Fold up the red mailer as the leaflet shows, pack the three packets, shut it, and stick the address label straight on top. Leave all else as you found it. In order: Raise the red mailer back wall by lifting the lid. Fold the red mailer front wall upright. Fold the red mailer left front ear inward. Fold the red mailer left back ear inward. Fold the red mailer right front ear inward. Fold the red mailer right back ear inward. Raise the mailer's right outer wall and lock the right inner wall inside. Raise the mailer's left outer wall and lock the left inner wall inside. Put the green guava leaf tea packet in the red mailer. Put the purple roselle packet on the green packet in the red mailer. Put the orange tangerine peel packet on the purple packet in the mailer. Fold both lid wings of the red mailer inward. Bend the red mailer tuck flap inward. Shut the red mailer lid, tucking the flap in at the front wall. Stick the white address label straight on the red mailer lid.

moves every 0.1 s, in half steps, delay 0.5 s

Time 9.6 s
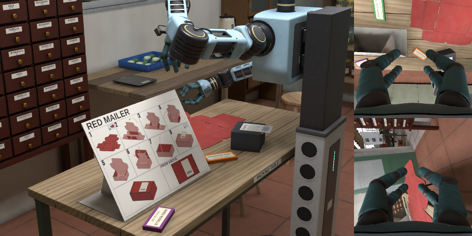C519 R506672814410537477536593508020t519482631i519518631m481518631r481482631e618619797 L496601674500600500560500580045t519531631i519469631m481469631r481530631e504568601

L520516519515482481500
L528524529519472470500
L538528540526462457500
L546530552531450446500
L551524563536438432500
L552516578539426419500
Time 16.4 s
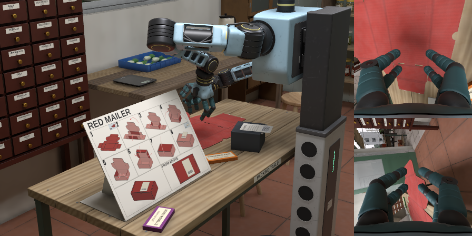C519 R506672814410537477536593508020t519482631i519518631m481518631r481482631e618619797 L518659717489597521570523432045t519531631i519469631m481469631r481531631e485570650

L525518481
L547536464e498548502
L562550453e495562503
L562556453e498578498
L550564462500500500500e502580500
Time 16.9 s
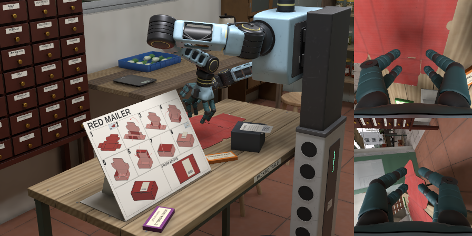C519 R506672814410537477536593508020t519482631i519518631m481518631r481482631e618619797 L517660713487598512572517433045t519531631i519469631m481469631r481531631e485568653

L535570473e506586493
L520560484e509574490
L508544492e507554485
L503530497
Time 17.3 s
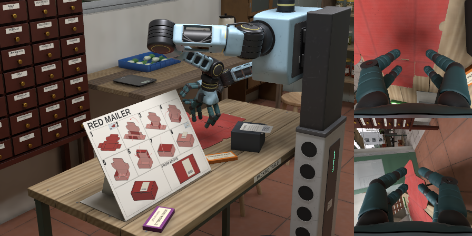C519 R506672815410537477536593508020t519482631i519518631m481518631r481482631e618620797 L523665708487598512572517433045t519531631i519469631m481469631r481531631e484573653

L500524498
L495516505502500502500
L485508511505500505500
L479502518508500508500
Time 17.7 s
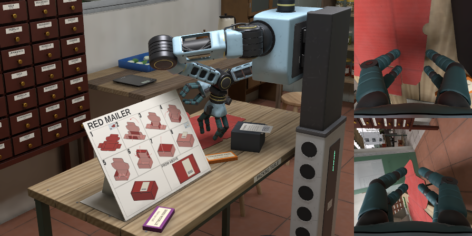C519 R506672814410537477536593508020t519482631i519518631m481518631r481482631e618620797 L529675703487598511572517433045t519531631i519469631m481469631r481531631e485586653

L477500519512500511500
L475498521515500516500
L475498521517500516500r500498500
L474498523516500518500
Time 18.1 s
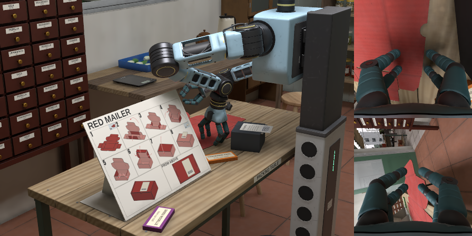C519 R506672814410537477536593508020t519482631i519518631m481518631r481482631e618620797 L529680703487598512572518433045t519531631i519469631m481469631r481531631e486591652

L477496519516500518500r500498500e503514495
L487480513516500518500e503516486
L496466507516500518500i500501500m500501500e504514484
L503462515516500518500t500495499i500509498m500509498r500492498
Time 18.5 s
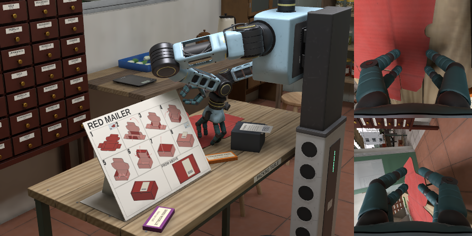C519 R506672814410537477536593508020t519482631i519518631m481518631r481482631e618620797 L526679706482597516571524434045t519531631i519469631m481469631r481532631e486591652

L499470531516500518500t500490498i500516496m500516496r500485497
L495482550516500518500t500496500i500503500m500503500r500497500
L487490565516500518500t500496499i500506499m500506499r500494499
L485494573516500518500t500500501i500497502m500497502r500503502
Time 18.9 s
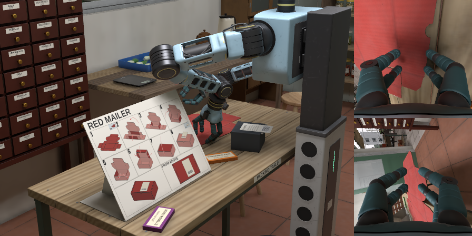C519 R506672815410537477536593508020t519482631i519518631m481518631r481482631e618619797 L522678710473593524568536436045t519531631i519469631m481469631r481530631e486592651

L485496575518500519500t500497499i500506499m500506499r500495499e510516554
L485496575518500519500t500498501i500500501m500500501r500500501e512514554
L487496575518500519500t500497500i500506499m500506499r500494499e514514555
L485496575518500519500t500489497i500517494m500517494r500483494e515512551
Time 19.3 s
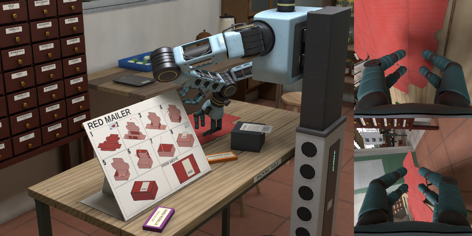C519 R506672814410537477536593508020t519482631i519518631m481518631r481482631e618619797 L521673716463587533564549441029t519524630i519479630m481479630r481521630e487595654

L486496571517500516500t500500501i500501500m500501500r500499500
L490496551511502513500t500492498i500510497m500510497r500490497
Lt500504502i500493503m500493503r500506503
L500498508503502503500t500501501i500493503m500493503r500506503
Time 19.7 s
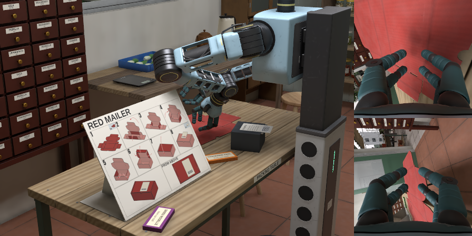C519 R506672815410537477536593508020t519482631i519518631m481518631r481482631e618620797 L519672726456580540559559445025t519522630i519481630m481481630r481519630e489597661

Lt500503502i500492503m500492503r500508503
hold
hold
hold
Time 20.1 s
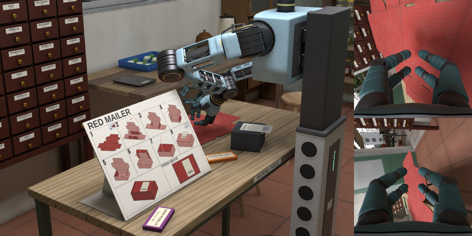C519 R506672815410537477536593508020t519482631i519518631m481518631r481482631e618619797 L516672738449572546553569451012t519517630i519489628m481489628r481512628e491599669

hold
Le499478520
Le499456539
Le502436556
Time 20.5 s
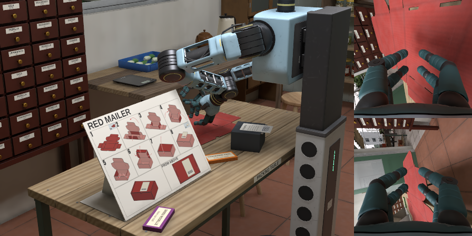C519 R506672815410537477536593508020t519482631i519518631m481518631r481482631e618619797 L516672740448571548552570451019t519518631i519482631m481482631r481518631e492600669

Le504436554
hold
hold
hold
hold
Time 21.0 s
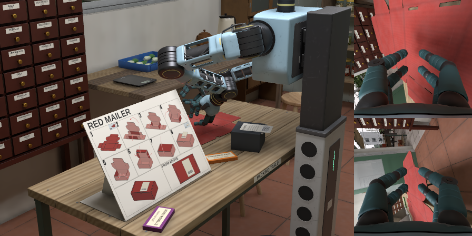C519 R506672814410537477536593508020t519482631i519518631m481518631r481482631e618619797 L516672740449571548552571452019t519518631i519482631m481482631r481518631e491597671

R500522498500498500500 L503516495e502522492
R500546498500494500500 L506534493e504542484
R499560496500492500500e449530464 L508548492500502500500e505560477
R494556490e446526465 L508550492502504500500e508560473
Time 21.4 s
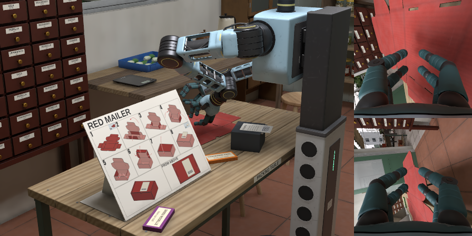C519 R506672815410537477536593508020t519482631i519518631m481518631r481482631e618620797 L516671740448571548552570451019t519518631i519482631m481482631r481518631e492590678

R483540478502496498500 L506538491e505544479
R471524465 Le503524486
R457512453 Lt500504501
R449506447 L498508498t500507502r500507502
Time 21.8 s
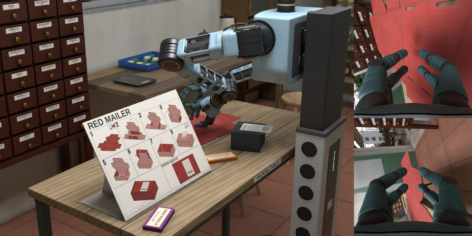C519 R506676815410537475536593508020t519482631i519518631m481518631r481482631e616621796 L517674739448571548552570451019t519518631i519482631m481482631r481518631e492592678

R446502442 Lt500509502r500509503
R447496443500500500500 Lt500511503r500510504
R464476451506498508500 Lt500512503r500512504
R484458461513494513500 Lt500513503r500513504
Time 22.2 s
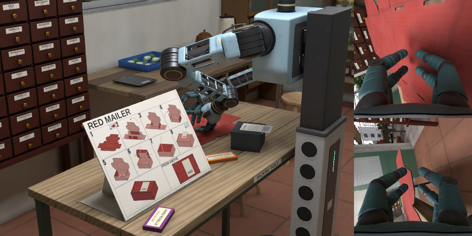C519 R503683811411537473536593510020t519482631i519518631m481518631r481482631e609624791 L518679738449570549551571451013t519512629i519482631m481482631r481512629e493599674

R509448469520490519500 Lt500514504r500514504
R524448469526486522500 Lt500515504r500515504
R536452461531480524500 Lt500515504r500515505
R542456452535474527500t500498500i500502500m500501499r500498500 Lt500516504r500516505
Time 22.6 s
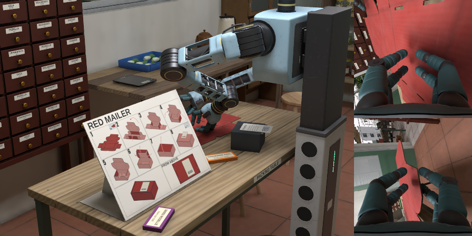C519 R494683803411537473536593510020t519482631i519518631m481518631r481482631e604625788 L518679738449570549551571451014t519512629i519482631m481482631r481512629e493600674

R544458444541466528500 Lt500517504r500517505
R539460439544460531500i500502500r500498500 Lt500517504r500518504
R534462440548456534500i500501499 Lt500518503r500518504
R530462441548454534500t500497500i500503499m500499498r500497500e518498504 Lt500518503r500519504
